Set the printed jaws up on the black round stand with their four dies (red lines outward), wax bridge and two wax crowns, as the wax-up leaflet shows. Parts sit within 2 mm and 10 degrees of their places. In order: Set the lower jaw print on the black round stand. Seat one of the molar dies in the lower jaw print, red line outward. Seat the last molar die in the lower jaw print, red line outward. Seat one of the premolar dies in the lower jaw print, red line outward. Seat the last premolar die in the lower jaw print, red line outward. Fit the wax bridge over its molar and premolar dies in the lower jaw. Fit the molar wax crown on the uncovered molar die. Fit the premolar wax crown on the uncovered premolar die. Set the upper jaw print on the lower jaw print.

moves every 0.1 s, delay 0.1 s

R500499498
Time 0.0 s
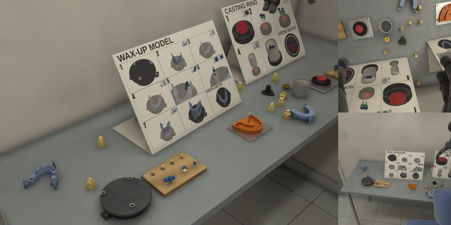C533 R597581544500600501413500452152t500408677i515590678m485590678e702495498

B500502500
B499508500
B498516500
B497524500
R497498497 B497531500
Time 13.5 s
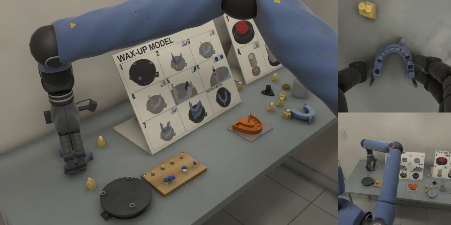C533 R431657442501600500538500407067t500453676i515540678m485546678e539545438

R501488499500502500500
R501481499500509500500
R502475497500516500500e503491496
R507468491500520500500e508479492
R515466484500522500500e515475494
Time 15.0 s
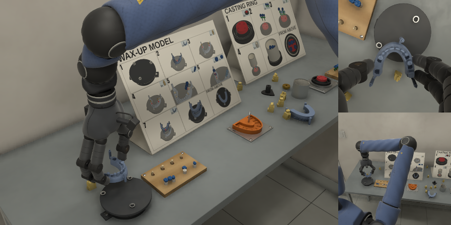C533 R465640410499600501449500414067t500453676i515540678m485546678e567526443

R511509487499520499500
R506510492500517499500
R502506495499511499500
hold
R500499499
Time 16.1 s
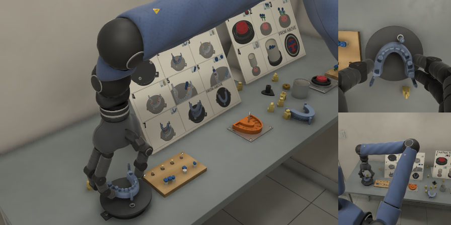C533 R471644404500600499424499435067t500453676i515540678m485546678e569532447

R500507499
R500506498
R499505498
R499504498
R500503499
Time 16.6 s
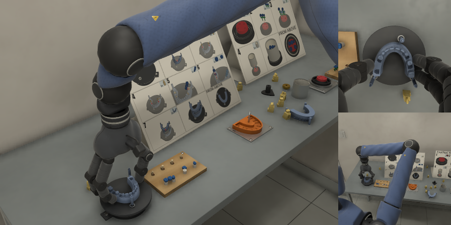C533 R471648404500600499424499435067t500453676i515540678m485546678e567534449

R500502499
hold
hold
R500499499501500500500i500494499
Rt500501502i500502502m500500502
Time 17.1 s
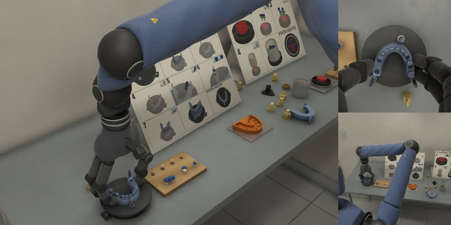C533 R471650404500600499424499435067t500453676i515540678m485546678e567535449

Rt500484505i500516504m500513504
Rt500465503i500536503m500532503
Rt500462499i500538500m500536499
R499502498t500473496i500529498m500527497
Ri500516497m500515497
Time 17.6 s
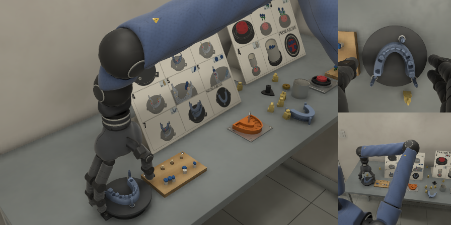C533 R471650404500600499424499435136t500418679i515575682m485578681e567534449

Rt500494498i500512497m500509498
Ri500509498
Rt500500501i500503498m500501499
R500495499t500513500i500491500m500491500
R499490499t500511500i500489500m500488500
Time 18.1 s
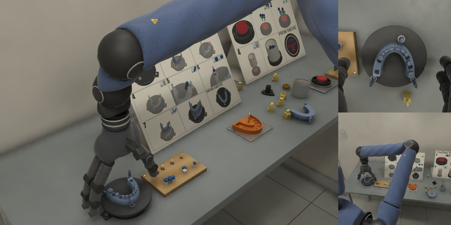C533 R471650404500600500424500435152t500410677i515588678m485589678e567534449

R499482499t500509499i500489500m500489500e505490495
R500476499t500506498i500490499m500490499e507486493
R504475502500494501500t500506499i500490499m500489499e515486497
R509479508500484504500t500506500i500489500m500489500e525490503
R514486515500478506500t500506500i500488500m500488500e535494510
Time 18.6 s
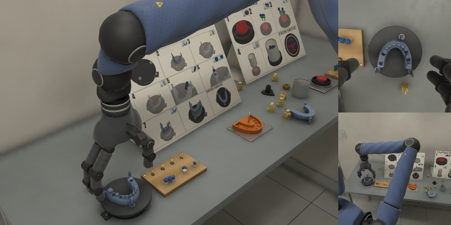C533 R472640405498600500428499431121t500426677i515570678m485570678e571529446

R517492519500476506500t500507500i500488500m500487500e539500514
R518497520499475506500t500508500i500488500m500488500e541504516
R518499520498475506500t500508500i500488500m500488500
R519498520498475506500t500509500i500488498m500488497
R519499521498475506500t500509500i500488493m500488493
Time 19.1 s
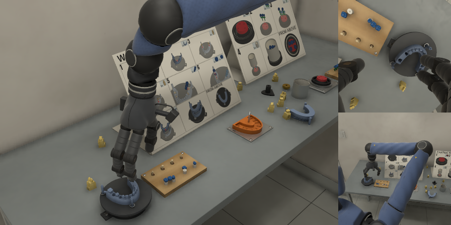C533 R479637414489599496461492408096t500436677i515554678m485554678e591528453

R518501521497476505500t500509500i500488487m500488487
R517503520496475505500t500509500i500487485m500488485e535512513
R516507519496475505500t500510498i500489489m500489489
R515512517496475505500t500511491i500490495m500490495
R511519513495476504500t500512486i500491498m500490498
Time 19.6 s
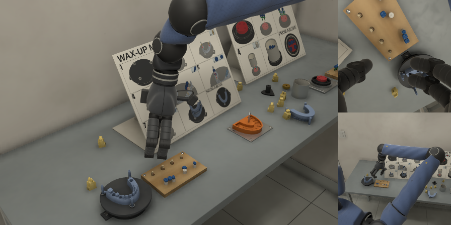C533 R489638425484597484507484401061t500450676i515533662m485533662e610534460

R506524508495476503500t500512484i500487499m500487499
R501525502496480502500t500511490i500487500m500488500e494515508
R499521499497486502500t500508495i500489500m500490500e493511505
R500516498498493501500t500506499i500495500m500495500
R500512499t500505500i500497500m500497500
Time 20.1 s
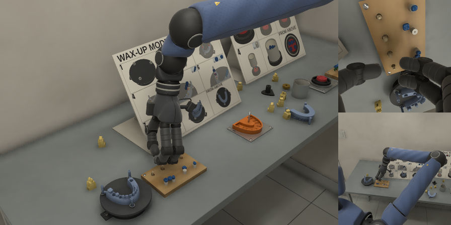C533 R492650429488595470544478413026t500468659i515517661m485517660e611542465

R500507500t500506500i500499500
Rt500513500
Rt500504499i500498499m500498499
Rt500508496i500493497m500493497
Rt500505500i500500499m500499500
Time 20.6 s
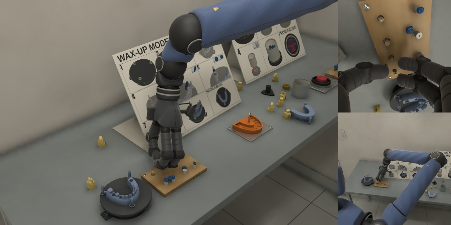C533 R492654429488594469545478414011t500479658i515513660m485513660e610544466

Rt500504501i500502501m500501501
Rt500500501i500502501m500502501
R499499498t500501501i500502501m500502501
hold
hold
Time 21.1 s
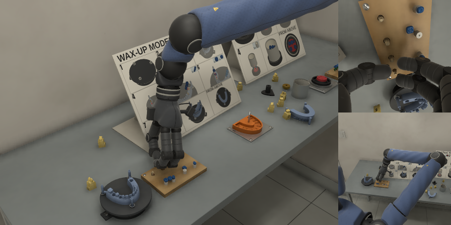C533 R492654429488594469545478414007t500484658i515513660m485513660e610544466

hold
R500503500501500500500
R500506501
R499508501
R499507500
hold
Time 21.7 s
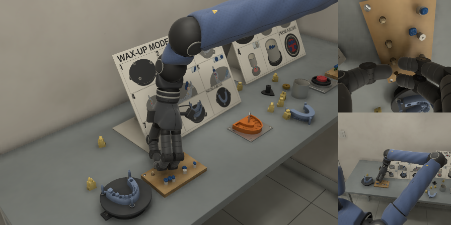C533 R492656430488595470545478414006t500485659i515514660m485513660e610545467

hold
hold
hold
Rt500504500i500496500m500496500
Rt500505500i500495500m500495500
Rt500505500i500495500m500495500
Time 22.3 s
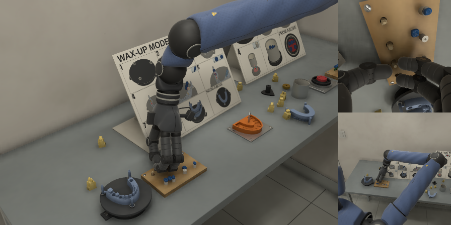C533 R492657430488595470545478413005t500485659i515513660m485513660e609546467

Rt500501500i500499500m500496500
Rt500500499i500499499m500500499
Ri500498498
Rt500502499i500497499m500500499
hold
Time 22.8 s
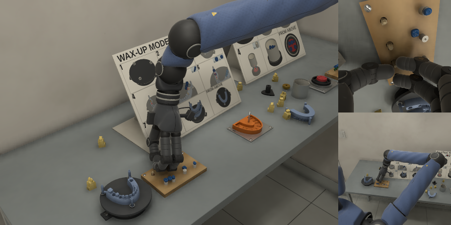C533 R492657430488595470545478413000t500488659i515511660m485508659e609546467

Rm500499500
hold
Ri500497498
hold
R500496499
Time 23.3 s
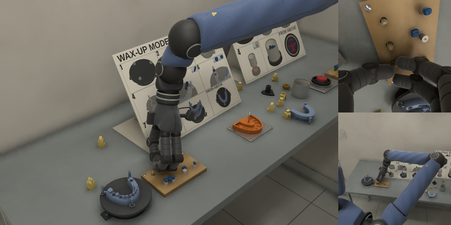C533 R492657430488595470545478413000t500488659i515511661m485508659e609546467

R500491499500501500500
R500485498500510500500
R499481497500519500500
R497475493501525500500e517497499
R491472489501527500500e511491496
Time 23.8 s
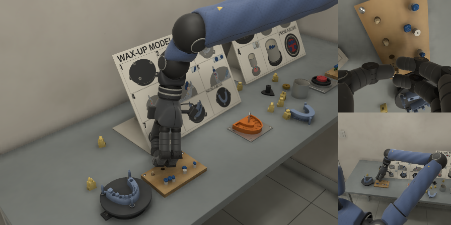C533 R492653430485595471537478410000t500488659i515511661m485508659e614545467

R479476477501528500500
R469486466500527500500
R464495460500527500500
R463498460500528500500e457495493
R467498463501528501500e457491489
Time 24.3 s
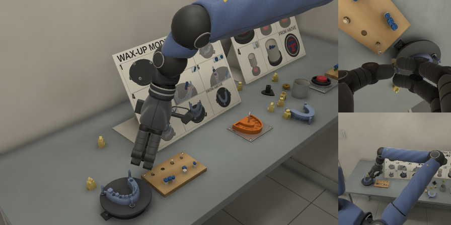C533 R480643417473595484485479403000t500488659i515511661m485508659e606542465

R471498466501527501500e457490486
R478500474501527501500e463492487
R483500480500527500500e467493487
R489502486500525500500e473494489
R493503491500520500500e479496491
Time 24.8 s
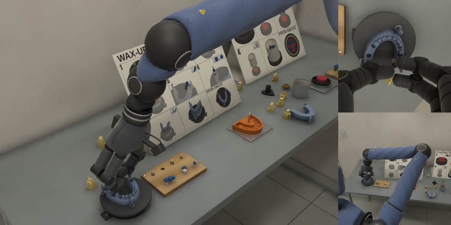C533 R467643403468595500441480422000t500488659i515511661m485508659e585536457

R497503495501512500500
hold
hold
hold
R499499498503500498500
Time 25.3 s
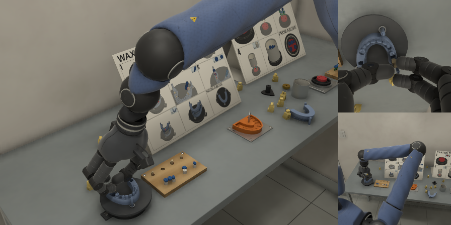C533 R465645401469595506427480435000t500488659i515511661m485508659e578534454

R499500498505500497500
R498502497504500497500
R499503499
R500504500
R500504500
